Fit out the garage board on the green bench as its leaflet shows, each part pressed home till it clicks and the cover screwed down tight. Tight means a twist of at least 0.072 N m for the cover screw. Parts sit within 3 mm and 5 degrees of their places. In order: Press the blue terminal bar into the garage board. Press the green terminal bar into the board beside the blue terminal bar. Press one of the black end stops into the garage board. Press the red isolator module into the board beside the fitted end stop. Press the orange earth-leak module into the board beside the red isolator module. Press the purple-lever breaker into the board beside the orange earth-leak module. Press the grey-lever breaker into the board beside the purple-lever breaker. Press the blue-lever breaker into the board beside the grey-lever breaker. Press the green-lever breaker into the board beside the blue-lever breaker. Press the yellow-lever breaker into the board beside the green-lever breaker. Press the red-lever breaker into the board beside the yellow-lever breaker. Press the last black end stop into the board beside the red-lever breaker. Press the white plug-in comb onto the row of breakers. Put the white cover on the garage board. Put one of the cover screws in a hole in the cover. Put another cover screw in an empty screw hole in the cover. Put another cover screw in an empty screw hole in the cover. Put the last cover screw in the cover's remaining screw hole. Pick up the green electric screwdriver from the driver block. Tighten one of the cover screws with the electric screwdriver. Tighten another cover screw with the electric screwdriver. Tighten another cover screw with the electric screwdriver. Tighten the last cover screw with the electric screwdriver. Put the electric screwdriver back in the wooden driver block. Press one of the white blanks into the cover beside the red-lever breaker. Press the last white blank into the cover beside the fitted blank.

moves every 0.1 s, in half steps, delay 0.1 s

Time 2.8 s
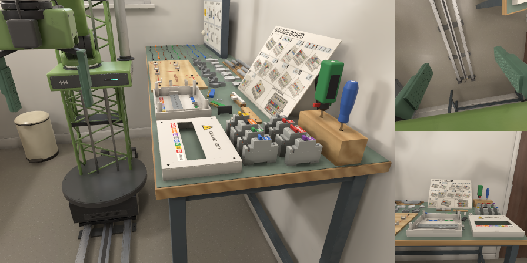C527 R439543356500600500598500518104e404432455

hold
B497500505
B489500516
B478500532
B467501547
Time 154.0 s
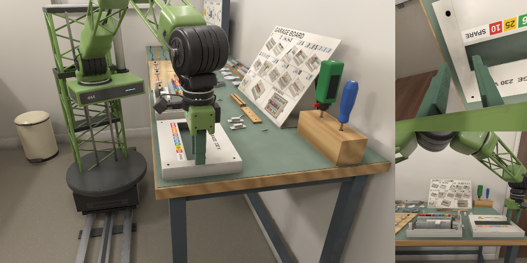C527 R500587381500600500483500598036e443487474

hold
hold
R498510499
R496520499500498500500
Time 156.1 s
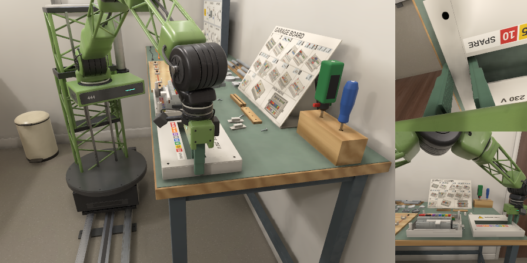C527 R500594381500600499482501598024e443489473

R493418538
R488418564
R487436585
R484452598
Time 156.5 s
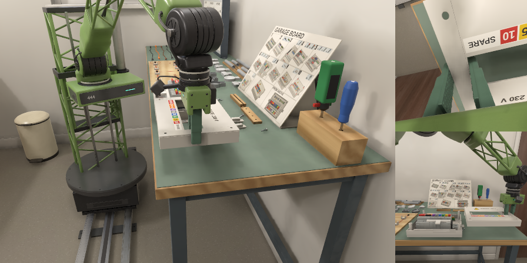C527 R497577394500600498482502598024e439470485

R483462602
R482472606
R481480608
R481486608
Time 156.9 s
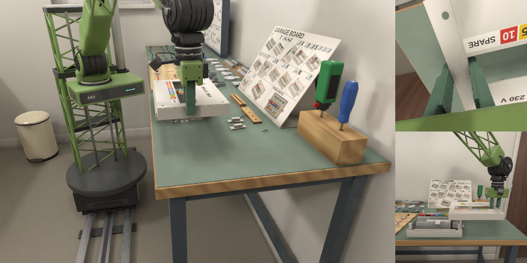C527 R494570417500600498482502598024e435452501

R481490608
R482494610
R480496610
R481506608
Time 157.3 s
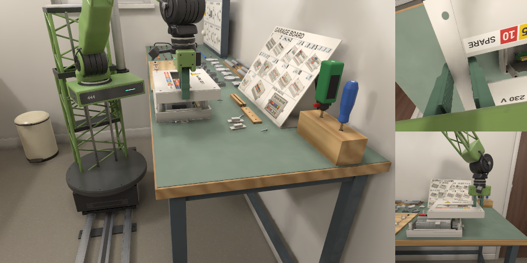C527 R489569441500600498482502598024e431440516

R483518602
R486534582
R491546556
R494542528
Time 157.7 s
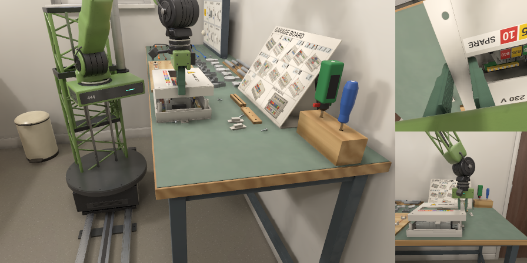C527 R486576458500600498482502598024e431435524

R499528510
R499512502
R500504500504500499500
hold
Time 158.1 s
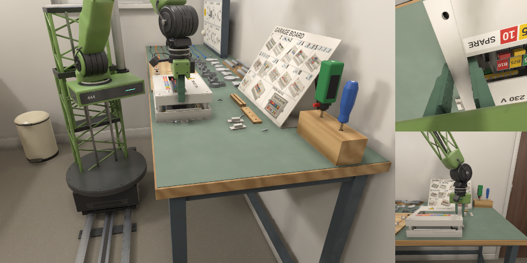C527 R486581460500600500482500598024e432436523

hold
R500508500
R498518499
R497522501
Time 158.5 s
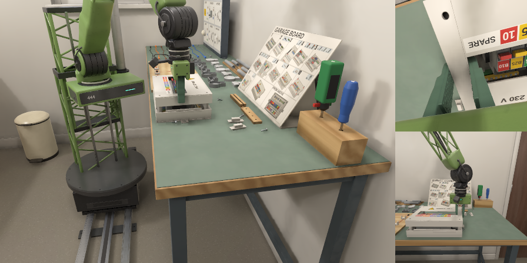C527 R486583459500600500482500598024e433437522

R497520501
R500518500
R500516500504500501500
R500508500
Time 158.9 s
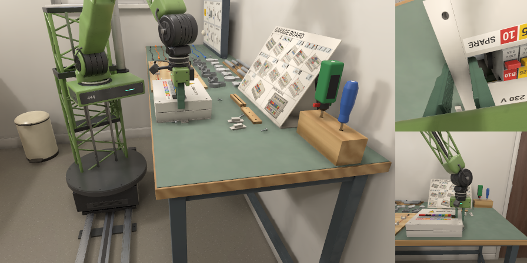C527 R486587460500600500482500598024e434439520

hold
hold
R500502500
R500500500500500500512
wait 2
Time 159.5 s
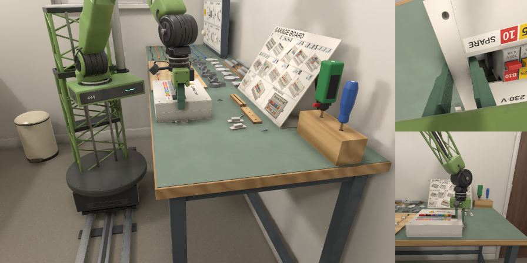C527 R486587460500600500482500598036e434439520

hold
hold
hold
R500486500
R500468500
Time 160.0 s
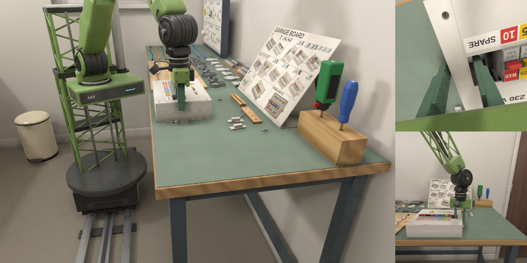C527 R486586459500600501482499598036e434439520

R507450498
R519444494
R548456485499500502500
R576476476499500502481
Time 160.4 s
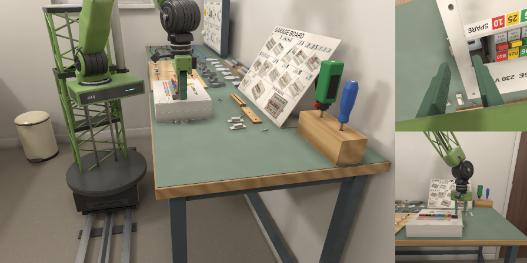C527 R491575458499600500482500598036e433436524

R600504470499500502500
R609520467499500504500
R614532466499498504500
R612536465
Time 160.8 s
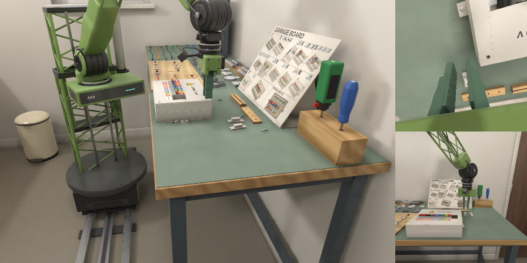C527 R514578451496600500481499598017e448449518

R610538465499500502500
R609540467
R607542468497498501500
R601538468497498501500
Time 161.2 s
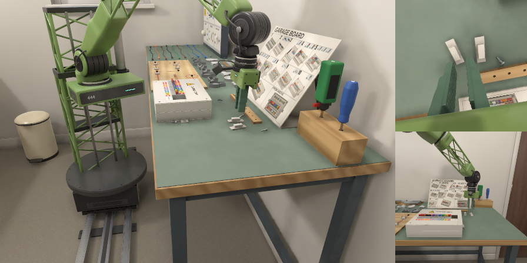C527 R538586444495600499481499598017e466467511

R588532474
R569526478
R544514484498500499500
R527512490
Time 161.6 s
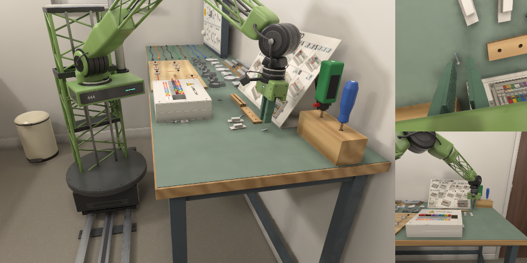C527 R553592439494600499481500598017e476482507

R511504498
hold
hold
R500500500
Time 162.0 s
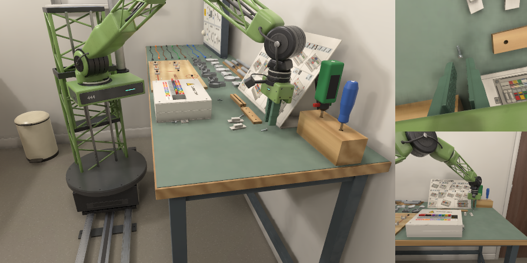C527 R555592438494600499481500598017e477483507

R500502500
R498514499
R498528499502498501500
R498532499
R500526500
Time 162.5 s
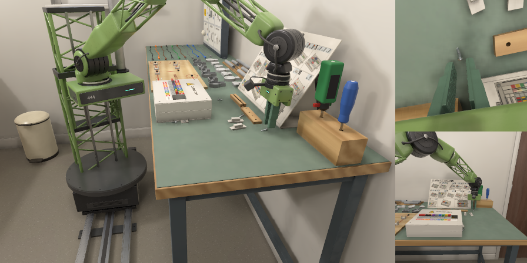C527 R555596438494600499480499598017e478485506

R500514500
hold
hold
R500502500500500500483
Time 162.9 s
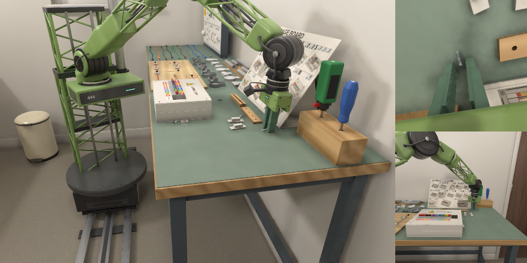C527 R555598438494600499480500598017e478486506

hold
R500502500
hold
hold
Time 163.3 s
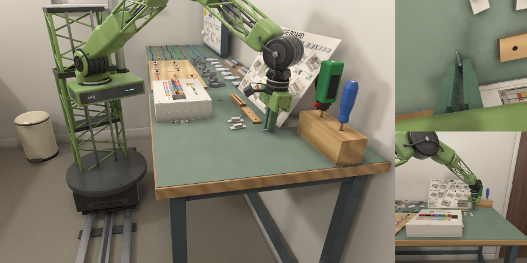C527 R555599438494600499480500598008e478486506

hold
hold
hold
R497488501
R490476503
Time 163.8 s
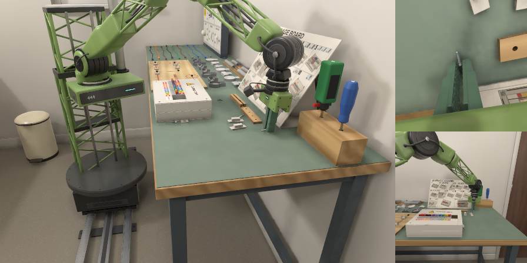C527 R555599438494600499480499598008e478485506

R468468508503498497500
R445468512511494493500
R428468519521486484500
R424472524530480476500
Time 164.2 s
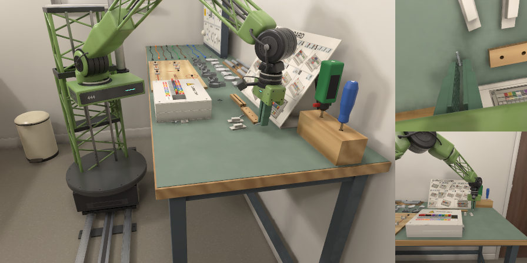C527 R548593440496600502478497597008e472478507

R425472526533480472500
R429474526534478470500
R430474524533478467500
R428476523534478465500
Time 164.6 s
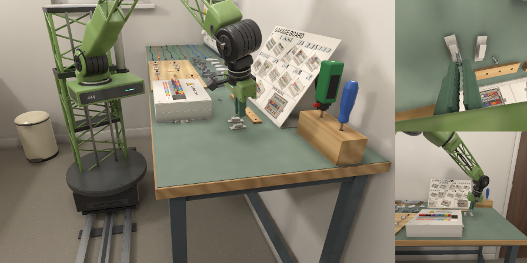C527 R530586446516595528458481589008e452465500

R423472526532478463500
R421472525533478461500
R421470525532480458500
R421470525531482456500
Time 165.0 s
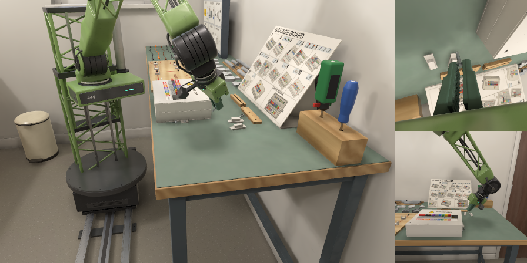C527 R513580452534578553439476575008e437461493

R419468524529482455500
R418468522529484455500
R416468521529486453500
R414468521527488452500
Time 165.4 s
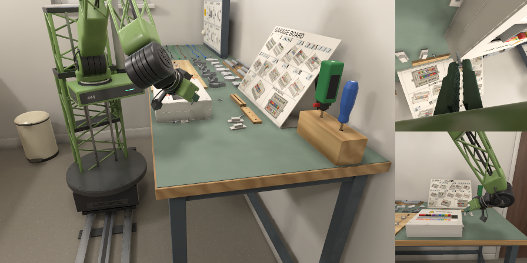C527 R495573457549550571424485563008e424462484

R415474519523492459500
R418480516517494470500
R432492512511496481500
R450506510505496491500
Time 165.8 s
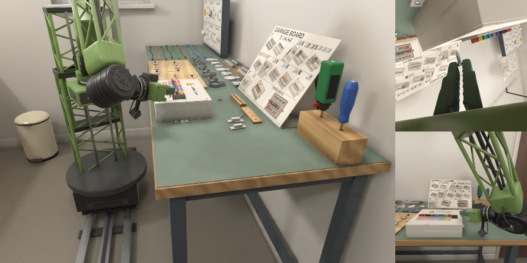C527 R477568461556525579418498558008e414463478

R473516505501498496500
R491520501
R500514500
hold
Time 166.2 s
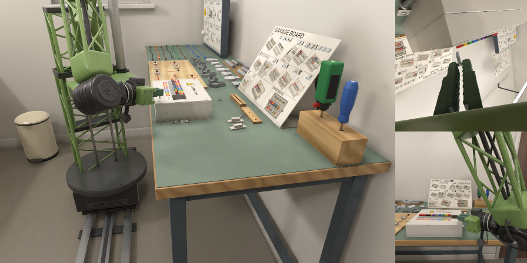C527 R472572462556522580418500557008e412465476

hold
hold
R500504500
R500506500
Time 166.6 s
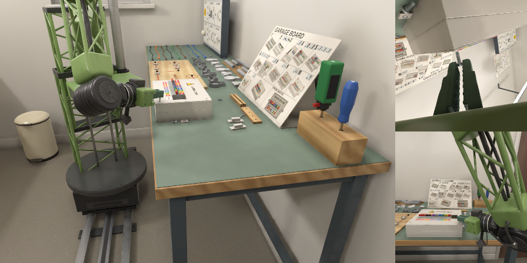C527 R472572462556523580418500557008e412465476

R500508500
R500508500
R500508500
R500508500
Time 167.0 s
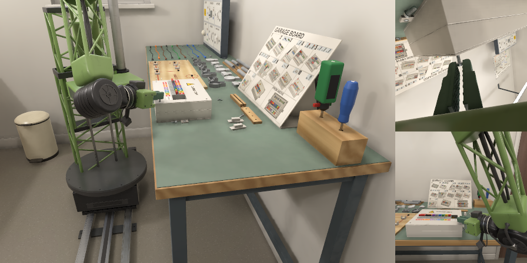C527 R472573462556522580418500557008e413466475

hold
hold
R500502500
R500496500
